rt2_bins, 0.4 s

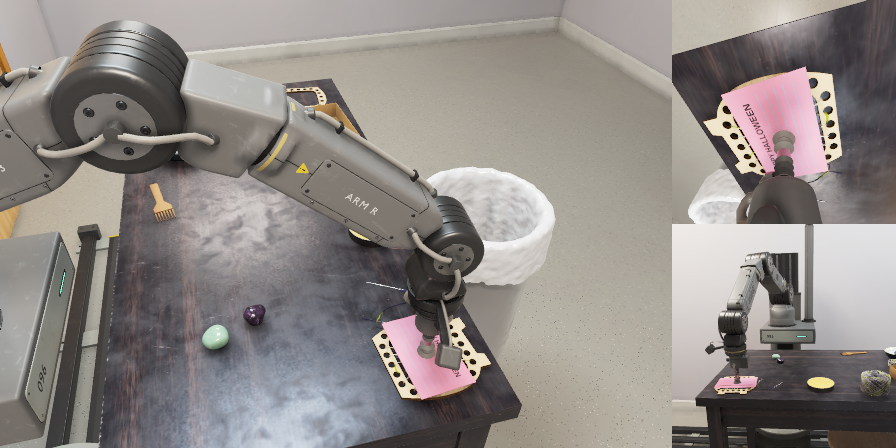R 654 -91 8, 0 -1 -100, -100 -3 0, 40. Base. Camera 433 -506 596, 18 76 -63, 97 -23 -1

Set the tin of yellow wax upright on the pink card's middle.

0 128 153 170 127 120 148 0 128 128 128
